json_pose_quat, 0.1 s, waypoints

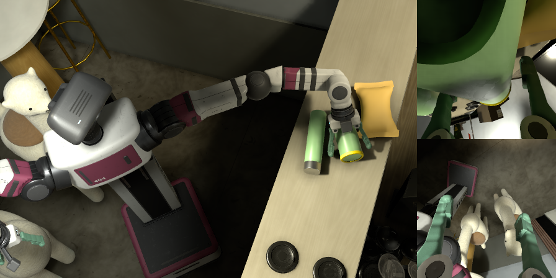R 270 -287 236, 0 0 -100, 0 -100 0, 100. L 332 689 32, 57 -6 -82, 28 95 13, 100. Camera 821 211 1493, -44 6 -90, 40 91 -13
{"right": {"position": [0.270, -0.287, 0.236], "rotation": [0.000, 1.000, 0.001, 0.000], "gripper": 0.100}, "left": {"position": [0.332, 0.689, 0.032], "rotation": [0.300, 0.158, 0.940, 0.021], "gripper": 0.100}}

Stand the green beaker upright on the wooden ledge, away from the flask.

{"left": {"position": [0.333, 0.689, 0.033], "rotation": [0.299, 0.164, 0.940, 0.024], "gripper": 0.062}}
